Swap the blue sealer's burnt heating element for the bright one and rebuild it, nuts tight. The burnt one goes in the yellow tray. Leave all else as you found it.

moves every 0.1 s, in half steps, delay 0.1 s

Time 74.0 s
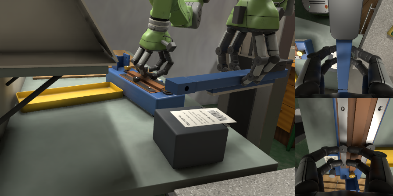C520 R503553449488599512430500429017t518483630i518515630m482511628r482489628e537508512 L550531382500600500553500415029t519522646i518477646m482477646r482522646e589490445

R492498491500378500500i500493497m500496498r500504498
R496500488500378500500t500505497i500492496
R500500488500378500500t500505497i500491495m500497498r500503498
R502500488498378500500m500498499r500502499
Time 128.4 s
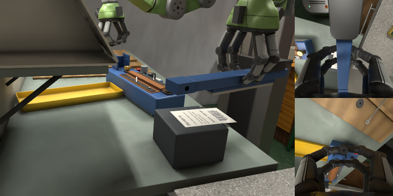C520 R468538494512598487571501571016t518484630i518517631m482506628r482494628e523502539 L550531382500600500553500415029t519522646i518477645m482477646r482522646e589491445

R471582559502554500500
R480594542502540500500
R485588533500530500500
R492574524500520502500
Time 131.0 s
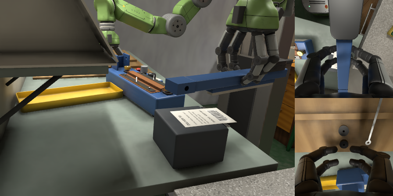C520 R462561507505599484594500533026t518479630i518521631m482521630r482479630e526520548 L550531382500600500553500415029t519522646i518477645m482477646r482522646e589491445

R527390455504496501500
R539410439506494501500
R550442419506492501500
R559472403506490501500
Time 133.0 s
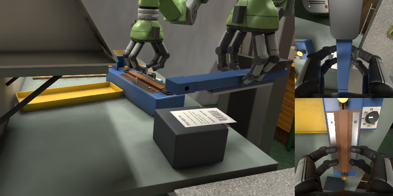C520 R500547442500600500585500553026t518479630i518521631m482521630r482479630e532504510 L550531382500600500553500415029t519522646i518477645m482477646r482522646e589491445

hold
hold
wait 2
R501496504
hold
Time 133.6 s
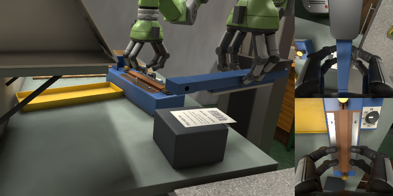C520 R500547442500600500585500553026t518479630i518521631m482521630r482479630e532505510 L550531382500600500553500415029t519522646i518477645m482477646r482522646e589491445

hold
hold
R503516506
R503534506
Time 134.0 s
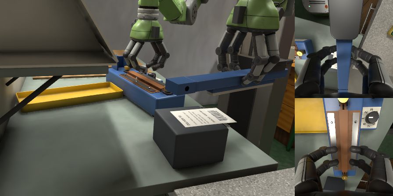C520 R499547442500600500585500553026t518479630i518521631m482521630r482479630e532504510 L550531382500600500553500415029t519522646i518477645m482477646r482522646e589491445

R503536504
R500526502t500502500i500497500m500498500r500503500
R501516504t500505500i500495500m500496500r500505500
R501506504i500495500
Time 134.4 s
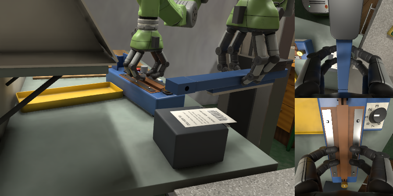C520 R500554442500600500585500553024t518480630i518520631m482520630r482481630e532507511 L550531382500600500553500415029t519522646i518477645m482477646r482522646e589491445

Rt500504500i500495500m500496500r500505500
Rt500503500i500495500m500496500r500505500
Rt500498500i500500499m500496501r500499500
Ri500500499m500499501r500499500
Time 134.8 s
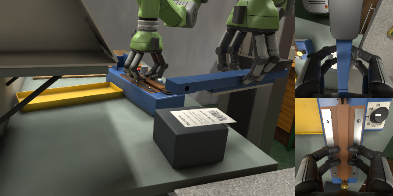C520 R500554442500600500585500553016t518484631i518516631m482516630r482484631e532507511 L550531382500600500553500415029t519522646i518477645m482477646r482522646e589491445

Rt500502498i500494497m500495497r500506497
Rr500507497
hold
R501492504t500503499i500494498m500495497r500508497
R501484504t500504499i500492497m500494497
R501470504t500504498i500492496m500493496r500509496
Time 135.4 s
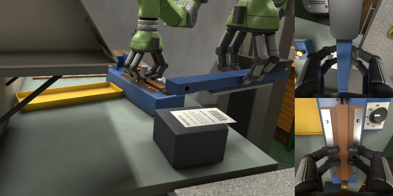C520 R500554442500600500585500553015t518484630i518515630m482515631r482484631e532507511 L550531382500600500553500415029t519522646i518477645m482477646r482522646e589491445

R501460504t500505497i500491495m500492495r500510495
R503462504i500490494m500491495r500511494
R503470504t500506496i500489494m500490495r500512494
R500480502t500507496i500488494
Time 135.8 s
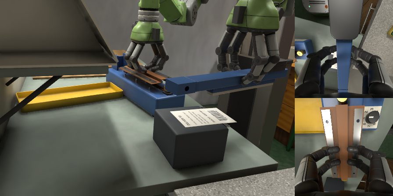C520 R500547442500600500585500553015t518484631i518515630m482515630r482484631e532505510 L550531382500600500553500415029t519522646i518477645m482477646r482522646e589491445

Ri500488493m500489494r500513493
Rt500508495i500487492m500488493r500514492
hold
Rt500509494i500485491m500486492r500516491
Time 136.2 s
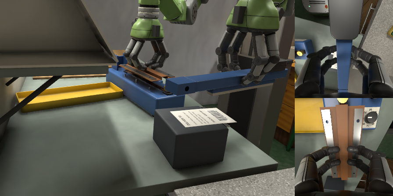C520 R500546442500600500585500553015t518484631i518515631m482515630r482484631e532504510 L550531382500600500553500415029t519522646i518477645m482477646r482522646e589491445

hold
R501494506t500510494i500483490m500485491r500517490
R501476506
R496456511500502500500t500511493i500482489m500483490r500519489
R482454525
R465466548500504500500t500512493i500481488m500482490r500519488
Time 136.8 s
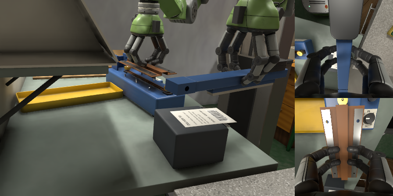C520 R499542443500600500585500553015t518484631i518515631m482515630r482484631e531502510 L550531382500600500553500415029t519522646i518477645m482477646r482522646e589491445

R447480571500504500500
R434490590500506500500
R425496597502506500500
R423498600502506500500
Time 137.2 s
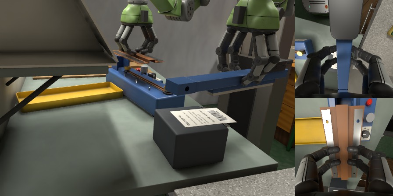C520 R489537455500600499586501550015t518484631i518515631m482515631r482484631e528502517 L550531382500600500553500415029t519522646i518477645m482477646r482522646e589491445

R423500600502506500500
R425500597502508500500
R425498597500508500500
R425498599500506500500
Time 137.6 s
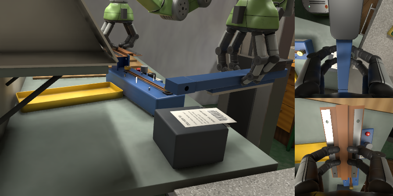C520 R473537475500600500589500546015t518484631i518515631m482515631r482484631e524502527 L550531382500600500553500415029t519522646i518477645m482477646r482522646e589491445

R425498599502506502500
R425498597502506502500
R425498597500506502500
R427500597500506502500
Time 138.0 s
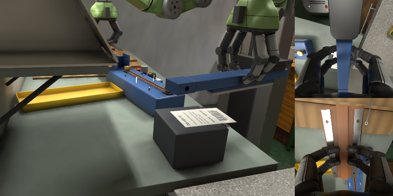C520 R458537495500600500591500542015t518484631i518515631m482515631r482484631e518501535 L550531382500600500553500415029t519522646i518477645m482477646r482522646e589491445

R428512593500508500500
R432524590
R433540588502506502500
R435552586500506502500
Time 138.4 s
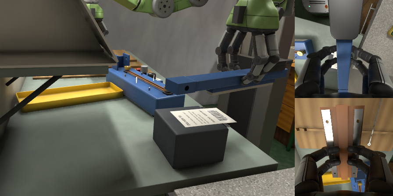C520 R442540514501600500592499538015t518484631i518515631m482515631r482484631e510501542 L550531382500600500553500415029t519522646i518477645m482477646r482522646e589491445

R437556583500506502500
R440556579501506504500
R448552567501506504500
R462548553
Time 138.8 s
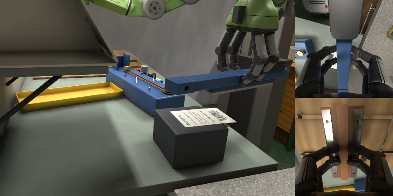C520 R429552531501600500594499534015t518484631i518515631m482515631r482484631e502503548 L550531382500600500553500415029t519522646i518477645m482477646r482522646e589491445

R479544530
R494540511
R502530502
R504516499
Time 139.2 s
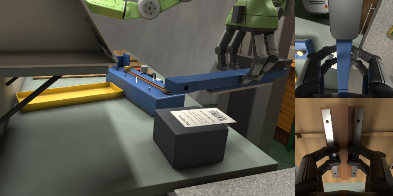C520 R423562538500600500594500533015t518484631i518515631m482515631r482484631e499504551 L550531382500600500553500415029t519522646i518477645m482477646r482522646e589491445

hold
R504500499t500509494i500485491m500487493r500515491 Lt499467483i501545473m501546472r501454472
Rt500503498i500495497m500495498r500506497
R502500502t500499500i500501500m500501500r500499500
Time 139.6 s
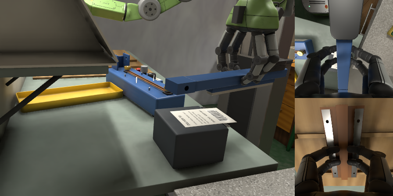C520 R423564538500600500594500533015t518484631i518515631m482515631r482484631e499505551 L550531382500600500553500415029t519522646i518477646m482477646r482522646e589491445

Rt500498500
Rt500497500i500502500m500502500r500497500
Rt500496500i500505500m500505500r500496500
Ri500505500m500505500r500496500
Rt500498500
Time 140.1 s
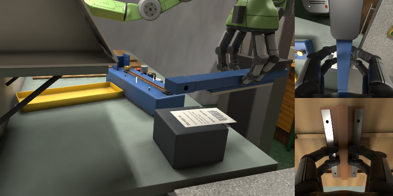C520 R423564538499600500594500533020t518481631i518517631m482517631r482482631e499505551 L550531382500600500553500415029t518522646i518478646m482477646r482522646e589491445

hold
R504500499
hold
R504498499
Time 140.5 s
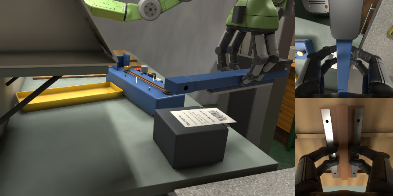C520 R423565538499600500594500533026t518479631i518521631m482521631r482479631e499505551 L550531382500600500553500415029t518522646i518478646m482477646r482522646e589491445

hold
hold
hold
R504480499500502500500t500497500i500503500m500503500r500497499
R507460495500506500500
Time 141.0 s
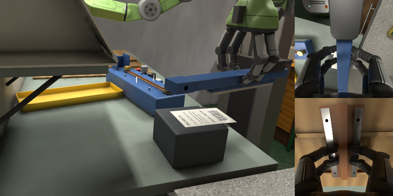C520 R423564538500600500595500533026t518479631i518521631m482521631r482479631e500505551 L550531382500600500553500415029t518522646i518478646m482477646r482522646e589491445

R520448476498516500500
R537448455498530498500r500499500
R556452432498544498500
R567454414498554498500
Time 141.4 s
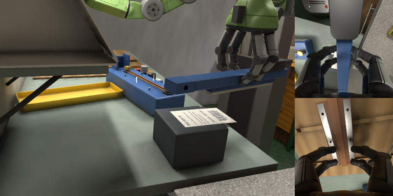C520 R430553529499600499599501513032t518476631i518524631m482524631r482476630e504506548 L550531382500600500553500415029t518522646i518478646m482477646r482522646e589491445

R576458407498560498500
R576456405498562498500
R576458405498562498500
R576458405498562498500
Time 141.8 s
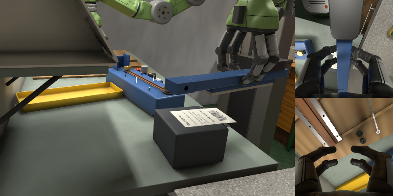C520 R443545512498600498597501476032t518476631i518524631m482524631r482476630e510507543 L550531382500600500553500415029t518522646i518478646m482477646r482522646e589491445

R576462405498564498500
R576466405498564498500
R577476402498564498500
R579488402498564500500
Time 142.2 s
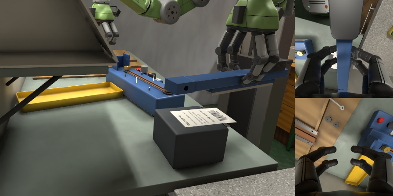C520 R458538492497600498576501435032t518476631i518524631m482524631r482476630e517506535 L550531382500600500553500415029t518522646i518478646m482477646r482522646e589491445

R581494400496564501500
R579496400496564501500
R579500402496566501500
R577502402498566500500
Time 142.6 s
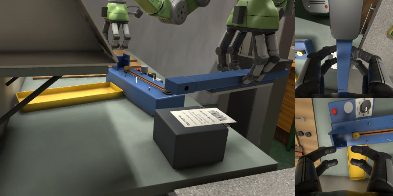C520 R474537470495600499539501408032t518476631i518524631m482524631r482476630e523506526 L550531382500600500553500415029t518522646i518478646m482477646r482522646e589491445

R577506402498564502500
R578510404498564502500
R578516404496564503500
R578520404496564503500
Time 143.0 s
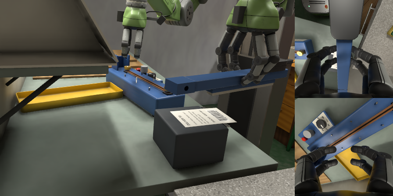C520 R490540449493600502493501400032t518476631i518524631m482524631r482476630e528506513 L550531382500600500553500415029t518522646i518478646m482477646r482522646e589491445

R576522407496564503500
R574522407498562502500
R566518418498556502500
R556514432496546501500
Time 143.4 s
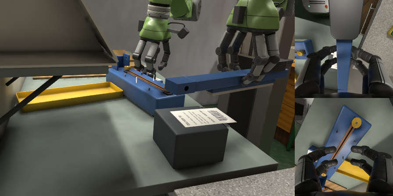C520 R505545429493600506451502413032t518476631i518524631m482524631r482476630e534500499 L550531382500600500553500415029t518522646i518478646m482477646r482522646e589491445

R539510455496532501500
R522504474496520501500
R509500490496510501500
hold
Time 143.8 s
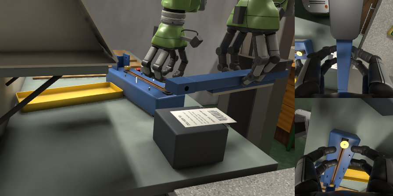C520 R513547420493600507433501426032t518476631i518524631m482524631r482476630e537491491 L550531382500600500553500415029t518522646i518478646m482477646r482522646e589491445

R501500504
hold
hold
hold
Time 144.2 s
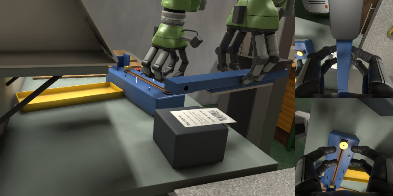C520 R513547419493600506433500426032t518476631i518524631m482524631r482476630e537490491 L550531382500600500553500415029t518522646i518478646m482477646r482522646e589491445

hold
hold
R499496508
hold
hold
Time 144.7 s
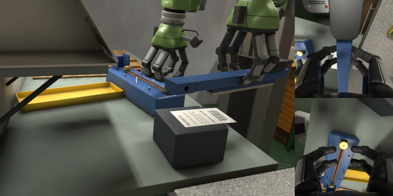C520 R512547420493600506433500426032t518476631i518524631m482524631r482476630e537491491 L550531382500600500553500415029t518522646i518478646m482477646r482522646e589491445

hold
hold
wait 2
R499512504t500502499i500498499m500498499r500501499
R499526504t500504499i500495498m500494498r500505498
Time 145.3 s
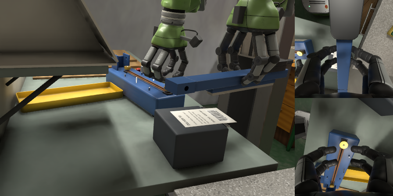C520 R512547420493600506433500426032t518476631i518524631m482524631r482476630e537491491 L550531382500600500553500415029t518522646i518478646m482477646r482522646e589491445

R499528506t500502500i500498500m500498500r500501500
R501520504t500503500i500496499m500496499r500504499
R501510504t500503501i500497501m500497501r500503501
R501504504i500496501m500496501r500504501
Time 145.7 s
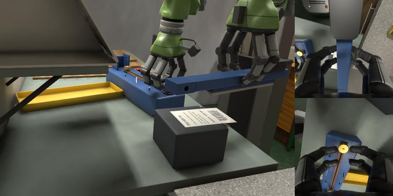C520 R512553420494600506433500426024t518480630i518520630m482520630r482480629e537491491 L550531382500600500553500415029t518522646i518478646m482477646r482522646e589491445

Rt500503500i500496501m500496501r500504501
Rt500498500i500496500m500496500r500504500
Rt500500499i500498499m500498499r500501499
Rt500503498i500495497m500495497r500504498
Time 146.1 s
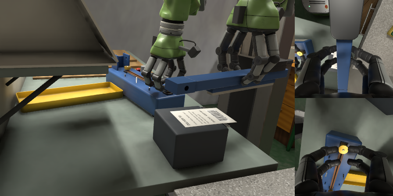C520 R512553420493600506433500426020t518481631i518516631m482515631r482484630e537491491 L550531382500600500553500415029t518522646i518478646m482477646r482522646e589491445

R501498504500492500500t500506497i500491495m500492495r500507496
R498496498500452500500t500506497i500491495r500508496
R495496493500408500500t500507497i500489495m500493497r500507497
R496496490500384500500t500508498m500496499
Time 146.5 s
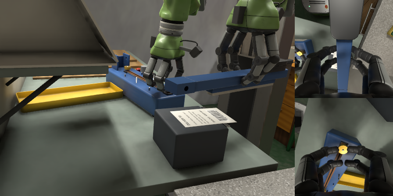C520 R511553419492600505451500413017t518482630i518515630m482508626r482491626e537491491 L550531382500600500553500415029t518522646i518478646m482477646r482522646e589491445

R500496488500380498500m500497500r500503500
R502496488500380498500t500507497
R506496489498380500500i500489495m500499500r500501500
R509498490498380500500t500505498i500491497m500501501r500499501
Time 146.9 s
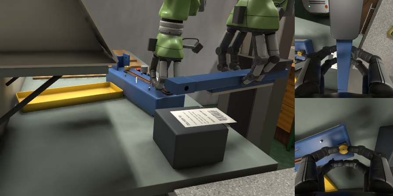C520 R511553415492600498534500406016t518483630i518516630m482506627r482493627e537491492 L550531382500600500553500415029t518522646i518478646m482477646r482522646e589491445

R513498492500380500500t500503498i500493497m500503501r500498501
R513498494500380500500t500502499i500494498m500504502r500497502
R516498497500378500500i500495498m500504502r500496502
R516498501500378500500i500496499
